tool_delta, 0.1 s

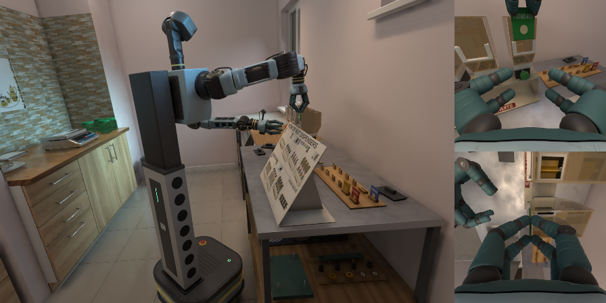R 360 203 1252, 4 100 -1, 100 -4 4, 0, tips 19 -6 131, 19 8 131, -19 7 131, -19 -7 130. L 274 297 1268, 93 14 -34, -34 0 -94, 48, tips 19 32 115, 19 -32 115, -19 -32 115, -19 32 115. Base. Camera 494, -3 30 95, 100 9 0

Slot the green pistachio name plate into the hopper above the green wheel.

R500500503501500500500t500508496i500487494m500487493r500512494 L500500500500500500499t500501501i500500499m500500500r500500500 B500500500
